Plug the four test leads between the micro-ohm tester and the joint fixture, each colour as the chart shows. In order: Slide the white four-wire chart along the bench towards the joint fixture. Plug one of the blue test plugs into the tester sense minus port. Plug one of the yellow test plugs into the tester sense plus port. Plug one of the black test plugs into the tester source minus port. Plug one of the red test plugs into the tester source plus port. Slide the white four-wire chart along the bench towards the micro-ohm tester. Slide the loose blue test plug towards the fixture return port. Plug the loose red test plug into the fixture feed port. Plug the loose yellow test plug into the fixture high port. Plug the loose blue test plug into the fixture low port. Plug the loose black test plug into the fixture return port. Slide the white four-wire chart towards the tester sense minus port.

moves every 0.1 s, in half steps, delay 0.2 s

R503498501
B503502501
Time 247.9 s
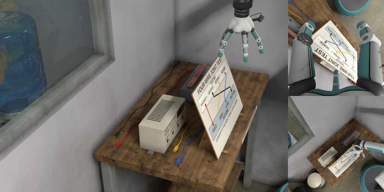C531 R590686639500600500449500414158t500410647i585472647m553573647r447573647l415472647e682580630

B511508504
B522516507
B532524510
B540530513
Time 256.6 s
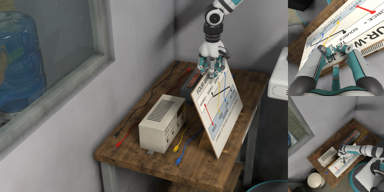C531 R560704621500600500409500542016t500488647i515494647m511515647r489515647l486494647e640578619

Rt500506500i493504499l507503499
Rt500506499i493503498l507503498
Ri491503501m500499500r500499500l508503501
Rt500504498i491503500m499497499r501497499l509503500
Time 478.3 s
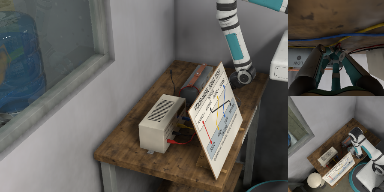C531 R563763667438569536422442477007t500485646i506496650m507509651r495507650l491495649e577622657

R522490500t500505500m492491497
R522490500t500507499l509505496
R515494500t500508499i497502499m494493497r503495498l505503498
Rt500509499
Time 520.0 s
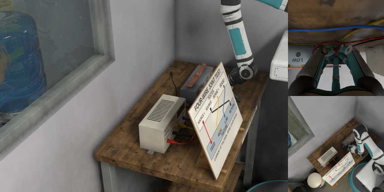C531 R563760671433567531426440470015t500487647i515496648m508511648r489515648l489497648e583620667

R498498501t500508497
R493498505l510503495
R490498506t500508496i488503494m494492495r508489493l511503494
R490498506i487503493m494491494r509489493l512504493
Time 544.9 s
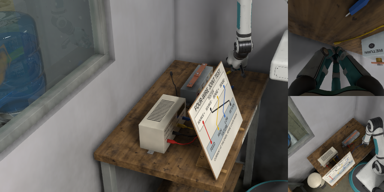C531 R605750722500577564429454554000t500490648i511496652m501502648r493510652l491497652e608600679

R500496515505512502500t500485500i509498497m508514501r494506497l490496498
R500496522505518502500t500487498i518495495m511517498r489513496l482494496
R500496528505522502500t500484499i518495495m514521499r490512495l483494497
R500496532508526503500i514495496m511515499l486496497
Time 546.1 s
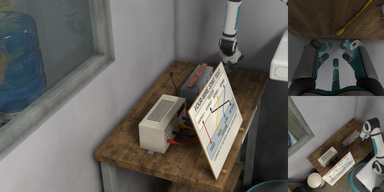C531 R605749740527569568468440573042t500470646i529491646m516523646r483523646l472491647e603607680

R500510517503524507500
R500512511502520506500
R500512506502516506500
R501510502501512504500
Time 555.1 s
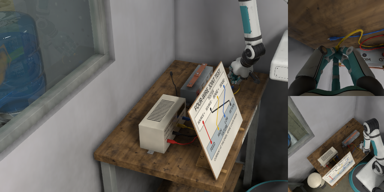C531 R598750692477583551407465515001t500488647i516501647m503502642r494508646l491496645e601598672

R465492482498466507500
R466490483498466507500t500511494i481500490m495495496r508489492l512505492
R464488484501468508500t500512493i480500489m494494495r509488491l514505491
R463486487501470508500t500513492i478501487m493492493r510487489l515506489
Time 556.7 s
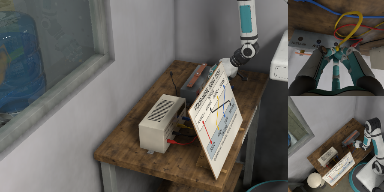C531 R573748686440575528422454457000t500488646i516502647m502501641r494509646l491497645e604599676

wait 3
R500510500502498499500
R498524501
R494534502502498499500
R493534503504496500500
R491526504504496500500
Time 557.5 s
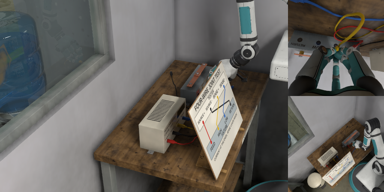C531 R572751686440575528422455456000t500488646i516502647m502501641r494509646l491497645e603602677

R491514504503496501500
R494504502503498501500
hold
hold
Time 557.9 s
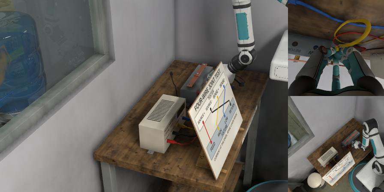C531 R570756687439575528424456453000t500488646i516502647m502501641r494509646l491497645e600609679

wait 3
R501500502
R499500503501500502500
R497498503500500504500
R496498501500500504500
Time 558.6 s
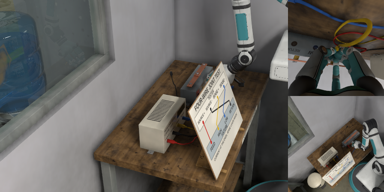C531 R570757687439574528424456452000t500488646i516502647m502501641r494509646l491497645e600609679

R496498501
R496498501
R497498503
hold
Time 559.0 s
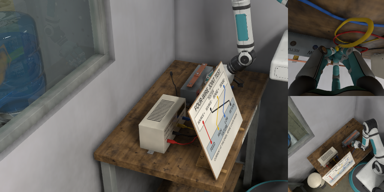C531 R568757688438573528425454452000t500488646i516502647m502501641r494509646l491497645e600610679

R498498501
hold
R498500501
R499500503t500510494i482499490m496496497r508489492l512505492
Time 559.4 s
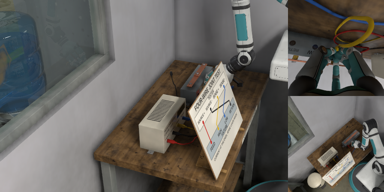C531 R568757688438573528425454452000t500488646i516502647m502501641r494509646l491497645e599610679

R499498503t500512493i480499488m495495495r509488490l514505490
Rt500513492i478500487m494494494r510486489l516506489
R498498501
hold
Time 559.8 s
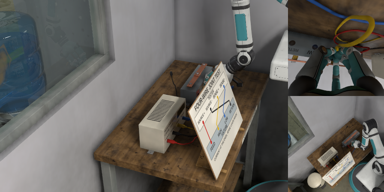C531 R567757688438573528425454452000t500488646i516502647m502501641r494508646l491497645e599610679

hold
hold
R500500500501502502500
R500500500499504503500
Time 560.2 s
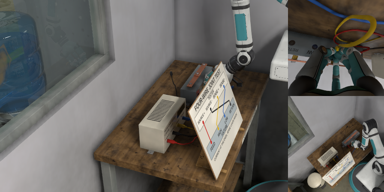C531 R567757688438573528425455452000t500489646i515502647m502500641r495508645l492497645e599610679

hold
hold
R499498503
R497498503
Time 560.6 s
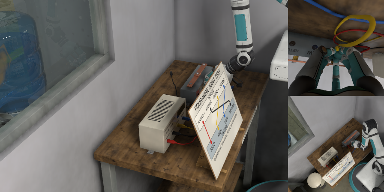C531 R567757688438573529424454454000t500489646i515502647m502500641r495508645l492497645e599610679

R495498504501500502500
R493498503
hold
R494500502
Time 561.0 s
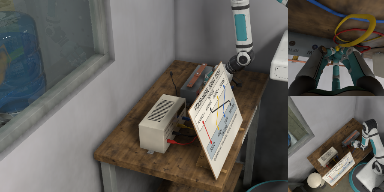C531 R567757689438573529424454454000t500489646i515503647m502500640r495508645l492497645e599610679

hold
hold
hold
Rt500511493i482502489m495497496r508489491l513505491
R501498502t500502497i492499495m502506502r501497497l502502497
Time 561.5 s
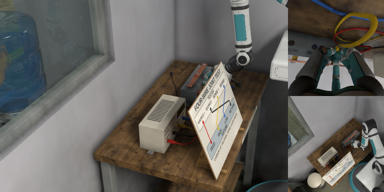C531 R566757689438573529424453454000t500489646i515503647m502500640r495508645l492497645e599610678

Rt500492499i504495498m509515505r494507500l491498500
R500498500t500489501i508493500m511518507r492510502l487496502
R501498497t500490502
R499496498t500494501i504495501m506509503r494508502
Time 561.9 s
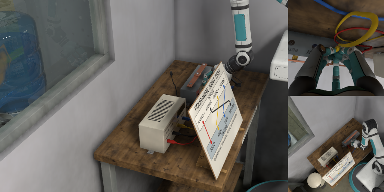C531 R566757689437573529425453454008t500485645i518501646m505506641r492511645l488496644e599610679

R498494501t500498500i502495501r494508502
R498492501498502501500i501495501r494509503
R505492496495506504500i500494501r493510504
R510494494493510509500r492510505
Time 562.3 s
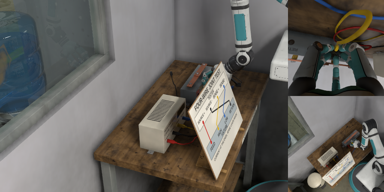C531 R566756689437573529424453454026t500477646i523496646m513518646r490514644l479493647e599610678

R517502493492512512500
R519508495491512510500i499501499r495506503
R516518496491512510500
R508522499493510509500t500501500i498503499m499499500r502497499l502501499
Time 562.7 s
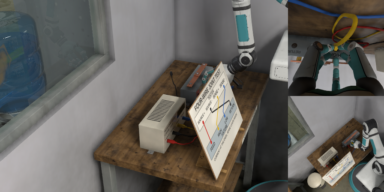C531 R568756688435570530425446463033t500477646i522490647m513518646r484523648l479493647e599611680

R504518500496506506500t500505500i496503500m497496500r505493498l505502499
Rr505492498l505502500
R502500499t500505500i496502500m497496500r504494499l504501500
R504500499t500505500i495501500m497496500r504495500l504501500
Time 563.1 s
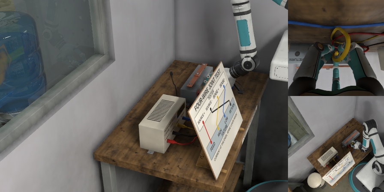C531 R570760688433568531426440470026t500481646i519494647m511516647r486519647l482494646e599617683

R504502499t500505500i495501500m497496500r503496500l505502500
R504502499t500505500i495501500m497496500r504496500l505502500
R504502499t500505500i495502500m497496500r501499499l505502500
R506504498t500500499i495502500m500499500r500500499l506502500
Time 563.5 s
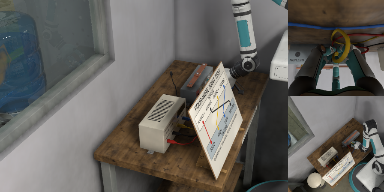C531 R570760687433568531426440470016t500486647i514495647m509512647r489515648l486496647e599618683

Rt500504497i494502496m496494496r506492495l507502496
Rt500515491i480506486m487481485r515480486l521506485
R499500498t500524485i469509474m480472474r521470475l532509473
R497498499t500525483i466510471m478470470r523468471l534510470
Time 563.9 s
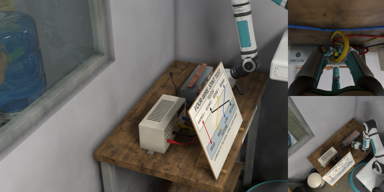C531 R570760688433567531426440469013t500488646i512497646m508511647r489515647l489497647e600619684

R494500502i467510472m479470471
R491502504
R491504506
hold
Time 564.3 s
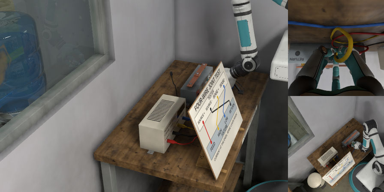C531 R570759687432567531426440469009t500490645i511497646m507510646r491512646l490497646e599618683

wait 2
R490506506
R484506508
R480506510
R478506511
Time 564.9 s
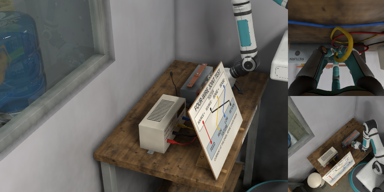C531 R570759688433567531426440469009t500490645i511497646m507510646r491512646l490497646e599618683

R477506511
R475506514
R475506514
R477504511
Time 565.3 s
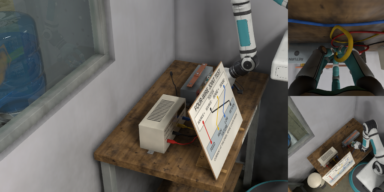C531 R569759688433567531426440470009t500489646i511497646m507509646r491511646l490496646e599617682

R477504511
R475502512
R474502515
R474502517
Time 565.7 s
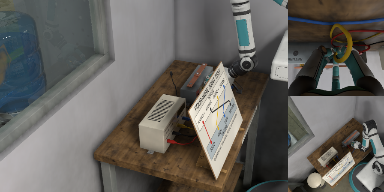C531 R568759688433568531426440470008t500489646i511496646m507508646r491511645l490495646e598617682

hold
R472504517
R472506517
R472508515
